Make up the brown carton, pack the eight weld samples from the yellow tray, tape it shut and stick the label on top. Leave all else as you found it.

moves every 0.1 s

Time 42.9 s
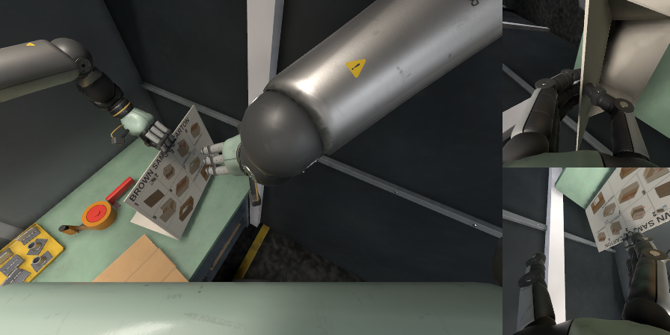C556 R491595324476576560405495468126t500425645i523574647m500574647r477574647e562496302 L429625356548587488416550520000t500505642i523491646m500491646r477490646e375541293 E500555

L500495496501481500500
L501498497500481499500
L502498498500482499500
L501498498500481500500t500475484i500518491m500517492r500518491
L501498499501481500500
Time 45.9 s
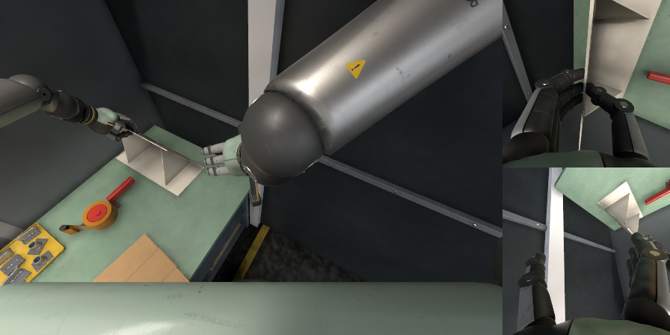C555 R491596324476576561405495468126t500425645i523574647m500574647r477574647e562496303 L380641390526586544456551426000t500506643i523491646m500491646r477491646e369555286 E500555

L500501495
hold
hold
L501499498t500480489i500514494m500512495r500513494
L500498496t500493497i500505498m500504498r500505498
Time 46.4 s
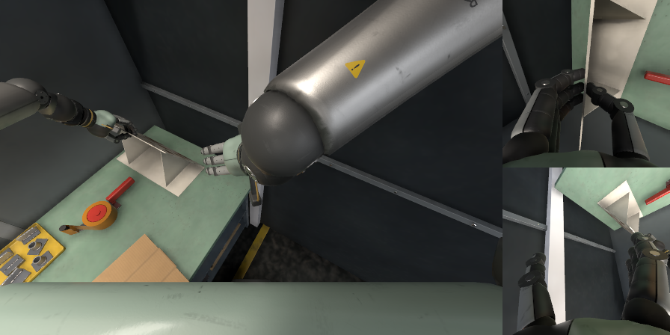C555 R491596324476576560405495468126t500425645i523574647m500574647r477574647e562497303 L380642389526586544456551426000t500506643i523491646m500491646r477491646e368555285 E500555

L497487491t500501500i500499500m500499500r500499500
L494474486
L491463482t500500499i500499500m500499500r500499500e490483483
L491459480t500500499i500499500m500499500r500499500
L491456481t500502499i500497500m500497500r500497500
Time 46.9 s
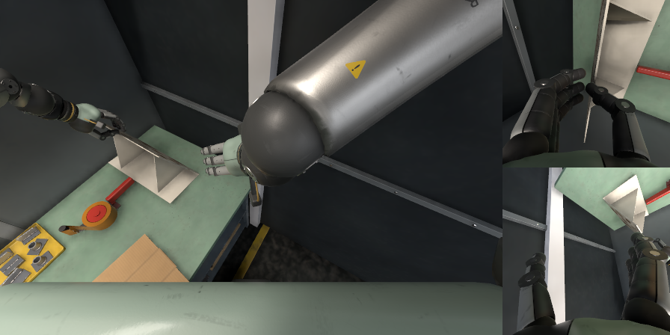C555 R491596324476576561405495468126t500425645i523574647m500574647r477574647e562496303 L376628382525586544456551426001t500508643i523490646m500490646r477490646e363549276 E500555

L492459483499500500500t500509501i500493500m500493500r500493500
L496474491t500513501i500490500m500490500r500490500
L500491497t500515501i500488500m500488500r500488500
Lt500515501i500488500m500487501r500488500
Lm500491500
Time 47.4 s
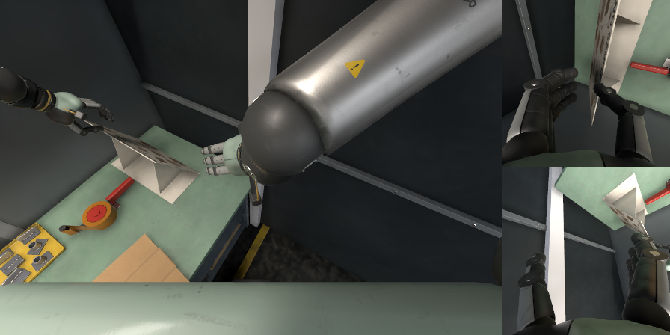C555 R491596324476576560405495468126t500425645i523574647m500574647r477574647e562497303 L373617378525587543456550425029t500523645i523477646m500477646r477477646e361546272 E500555

Lm500496500
Lm500499500
R503499498 L501499495t500502500i500499500m500499500
R510501502 L501505479498501501500t500505500i500496500m500496500r500496500
R518502506 L501512460497503503500t500508500i500492500m500492500r500493500
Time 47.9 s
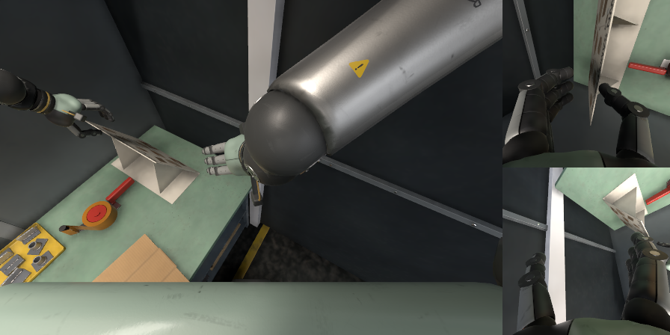C555 R492596325476576561405495468126t500425645i523574647m500574647r477574647e564497303 L373619374525587542455549425041t500530645i523472646m500471646r477471646e360547269 E500555

R522503506 L501515451496504504500t500511500i500489500m500490500r500490500
R522503506 L500516449496504503500t500512500i500488500m500489500r500489500
R522502507 L500516450496503503500t500513500i500488500m500488500r500488500
R522503507 L500517451496503503500t500513500i500488500m500488500r500488500
R521503507 L500516453496504503500t500513500i500488500m500488500r500488500
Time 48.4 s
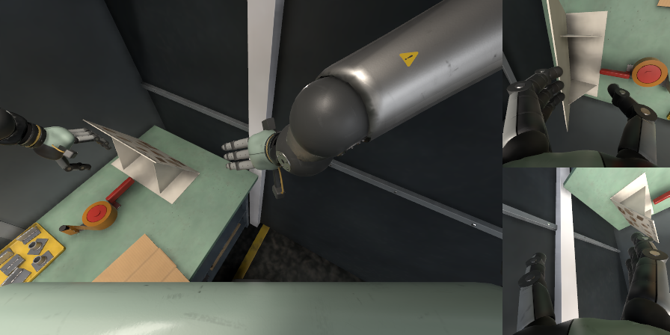C555 R503598329475576560405495468126t500425645i523574647m500574647r477574647e579502304 L372628348522591535448541425073t500545645i523455647m500455647r477456646e354551250 E500555

R521503508 L500516452495504503500t500513500i500488500m500488500r500488500
R520503507e534529505 L501515453495503503500t500513500i500489500m500488500r500488500
R520503506e540559515 L501514455496503503500t500513500i500489500m500488500r500488500
R521503507e540576515 L500515455496503503500t500512500i500489500m500489500r500488500e501509470
R523503508e534567505 L501516453496503503500t500513500i500489500m500489500r500489500e503510470
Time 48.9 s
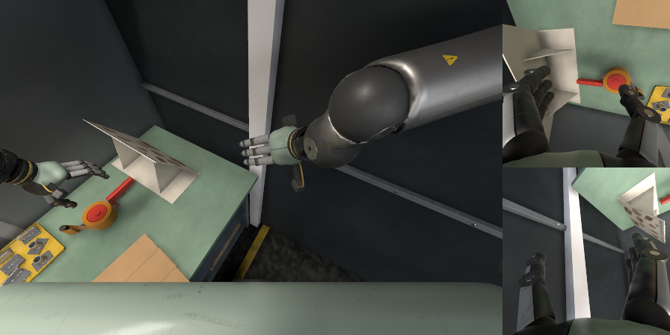C555 R514599333475576560406494468126t500425645i523574647m500574647r477574647e599525308 L371637323518595526441531426109t500564645i523438647m500437647r477437647e353555232 E500555

R523503508e529543495 L501516452496504503500t500512499i500490500m500491500r500489500e503508467
R522502507e526517486 L499516450496504503500i500492500m500492500
R521503506e526503481 L499516450496503503500m500496500
R521503506501500500500e525499479 L500517450495503504500t500502500
R522503507e525498477 L500516452496504504500
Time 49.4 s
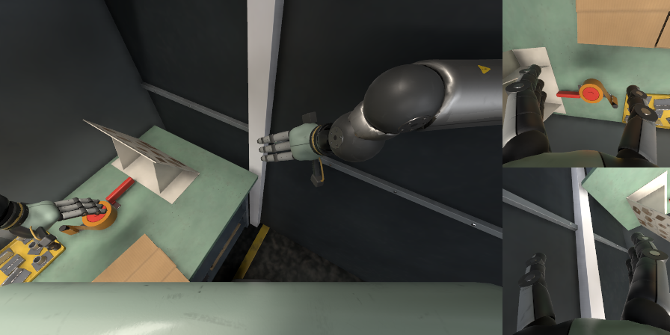C555 R525602338475576561405495468126t500425645i523574647m500574647r477574647e614535301 L371647297513598518434522428126t500575645i523426647m500426647r477426647e356558213 E500555

R522503508e523498477 L500516452496504503500
R522503507e521502478 L501516452496503503500
R521502507 L501516452496503503500
R515501504 L500510467497502503500
L500503487
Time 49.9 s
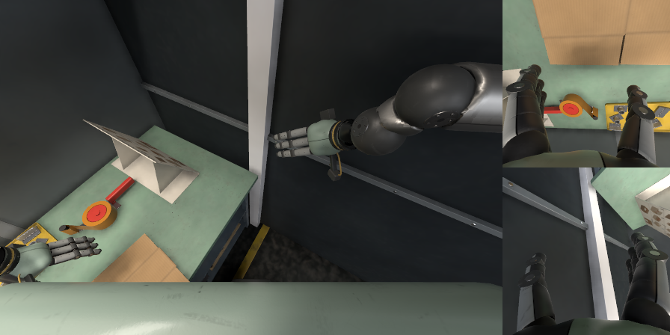C555 R535603342475575561406495468126t500425645i523574647m500574647r477574647e625537290 L370655273508599511429513431126t500576645i523426647m500426647r477426647e362557197 E500555

hold
L500500501
R500500499
hold
hold
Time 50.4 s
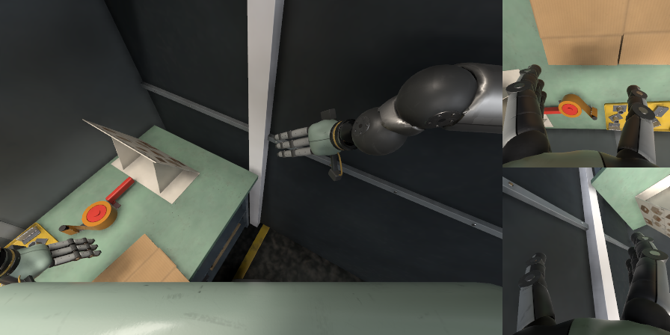C555 R535603342475576561406495468126t500425645i523574647m500574647r477574647e625537289 L370655273508599510429513431126t500576645i523426647m500426647r477426647e362557197 E500555

R503499498
hold
R501500499
hold
hold
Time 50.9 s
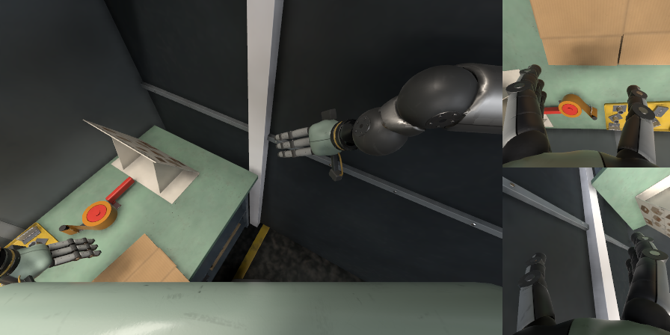C555 R535603342475575561406495468126t500425645i523574647m500574647r477574647e625537289 L370655273508599510429513431126t500576645i523426647m500426647r477426647e362557197 E500555

B499501503
B494505513
B486511530
B479518546
B474522558
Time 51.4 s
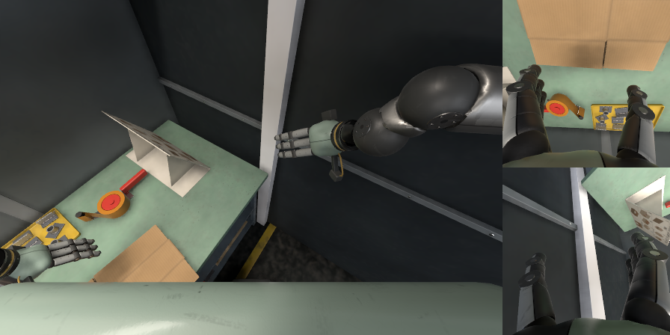C556 R535604341474575560406494468126t500425645i523574647m500574647r477574647e623537287 L369654272507599510429512430126t500576645i523426647m500426647r477426647e360557195 E500555

B471524563
B470523563
B472522559
B478517548
B485512534
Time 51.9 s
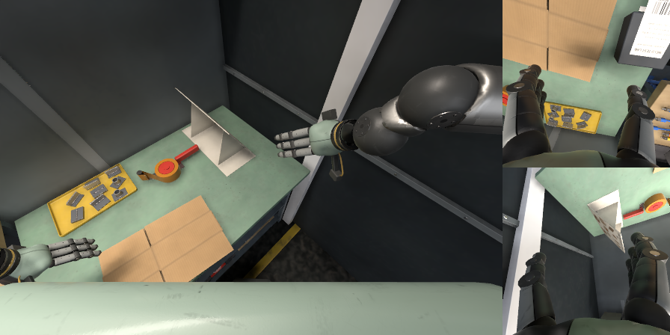C555 R536603343475575561405495468126t500425645i523574647m500574647r477574647e627538290 L371655273508599511429513431126t500576645i523426647m500426647r477426647e364557198 E500555

B493505516
hold
hold
hold
hold
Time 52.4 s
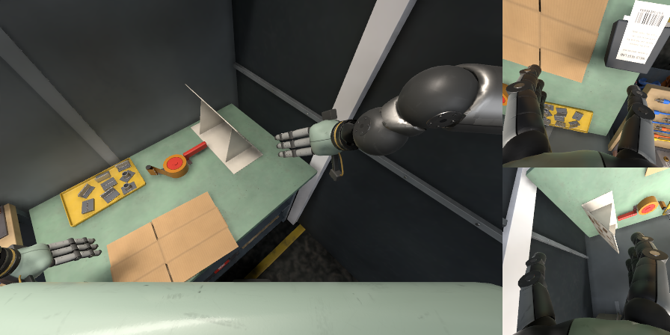C555 R535604342475576561405494468126t500425645i523574647m500574647r477574647e625537288 L370655273508599510429513431126t500576645i523426647m500426647r477426647e361557197 E500555

hold
hold
hold
hold
hold
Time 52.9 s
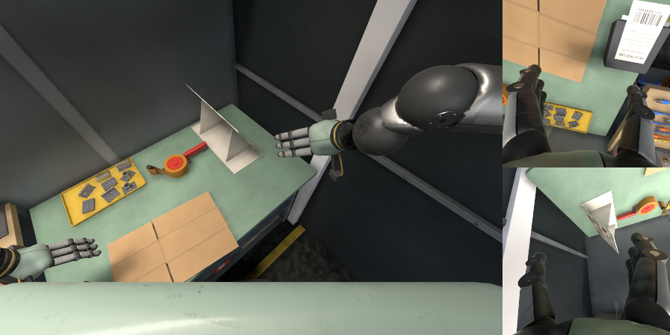C555 R535603342475575561406495468126t500425645i523574647m500574647r477574647e626537289 L370655273508599510429513431126t500576645i523426647m500426647r477426647e362557197 E500555

R522501502 L500504485499501501500
R541501504 L499509470498502502500
R550501503 L501509464498502502500e512497480
R551502503 L501509465498502502500e512498481
R550502506500499500500 L499511466497502503500e512499482
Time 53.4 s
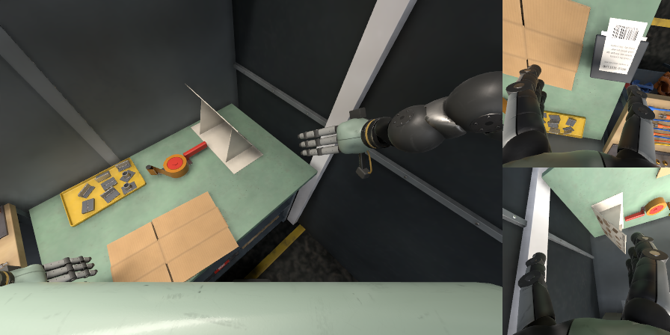C555 R554604345475575561406495468126t500425645i523574647m500574647r477574647e638545268 L369659260505600507427509432126t500576645i523426647m500426647r477426647e367556189 E500555

R548502507 L498512467497502503500e513498483
R546503507 L498512468497501502500e513496481
R546503506 L498512466497501502500e510488485
R547502505 L498511466498502502500e506478492
R545502504 L499509468498502502500e503474497
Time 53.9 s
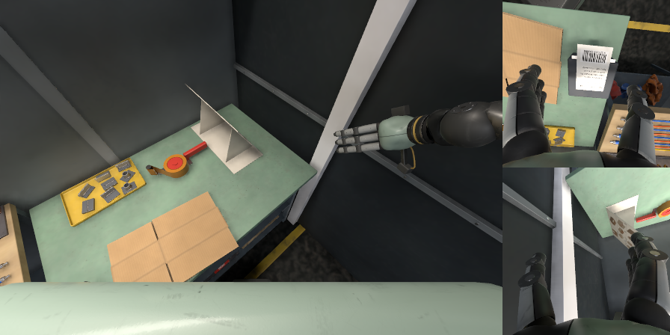C555 R580606349474575560406495467126t500425645i523574647m500574647r477574647e644550246 L368666242501600502425502434126t500576645i523426647m500426647r477426647e373550181 E500555

R528501503 L500506480e500484501
L499502493
hold
R498500500 L499500500
hold
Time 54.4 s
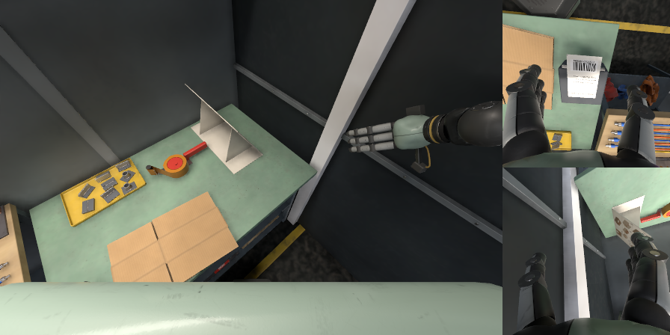C555 R587606350474575561406495467126t500425645i523574647m500574647r477574647e644551243 L367668237500600500424500435126t500576645i523426647m500426647r477426647e373546181 E500555

hold
R500499499
R500499500 L500500500
L499500500
hold
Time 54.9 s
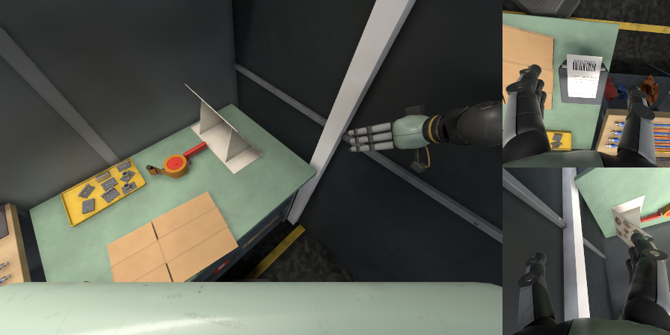C555 R586606350474575561406495467126t500425645i523574647m500574647r477574647e644551243 L367668237500600500424500435126t500576645i523426647m500426647r477426647e373546181 E500555

hold
L500500499
R500500499 L496506505
L488517515
L483525523499501500500
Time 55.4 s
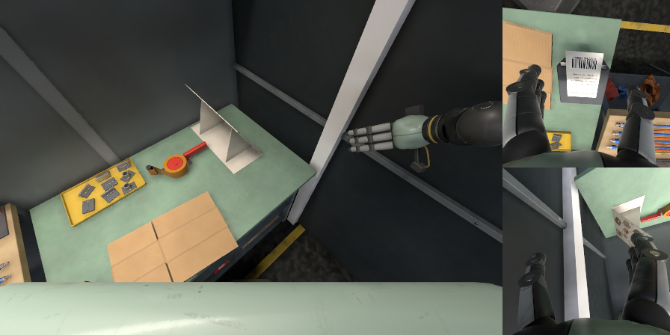C555 R586606350474575561406495467126t500425645i523574647m500574647r477574647e644551244 L364671240500600501424500435126t500576645i523426647m500426647r477426647e369549185 E500555

L481528525e478521532
L485528520
R500499499 L493527509
L499521500
L501512497
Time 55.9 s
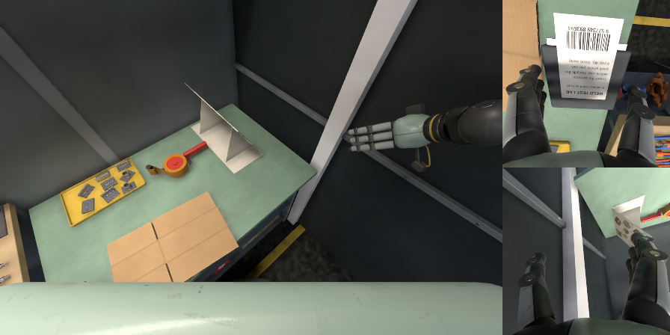C555 R586606350474575560406495467126t500425645i523574647m500574647r477574647e645551243 L359685248500600499424500436126t500576645i523426647m500426647r477426647e361557199 E500555

L501505498
hold
L500500500
hold
hold
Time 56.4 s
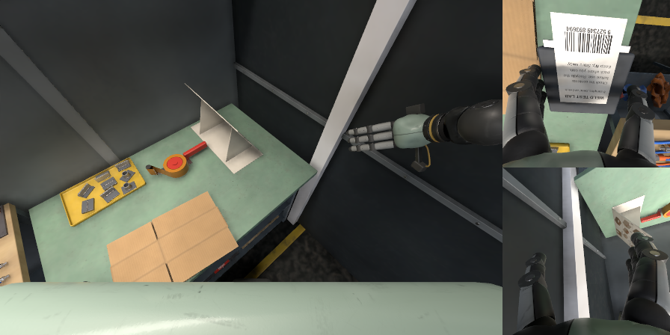C555 R586606350474575561406495467126t500425645i523574647m500574647r477574647e644551243 L359687248500600499424500435126t500576645i523426647m500426647r477426647e361557200 E500555

Lt500496500i500504500m500504500r500503500
Lt500493500i500507500m500507500r500507500
Lt500490500i500510500m500509500r500510500
Lt500491500i500499500m500499500r500507500
Lt500494503i500502502m500503502r500502502
Lt500481506i500511504m500511504r500509504
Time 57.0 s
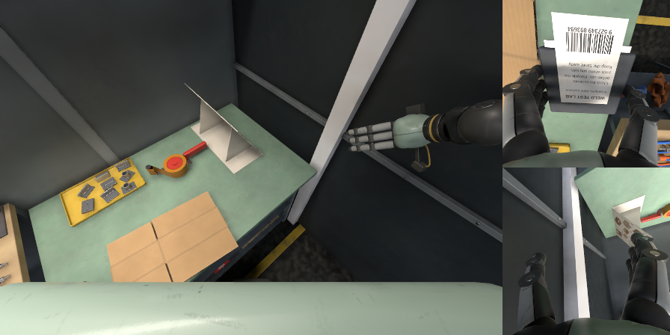C555 R586606350474575560406495467126t500425645i523574647m500574647r477574647e644551243 L359687248500600499424500436119t500566645i523430647m500430647r477432646e361557200 E500555

Lt500466504i500520504m500520504r500520505
Lt500463503i500520504m500521504r500522505
Lt500463501i500521503m500522503r500523503
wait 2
L499498498
L499496498
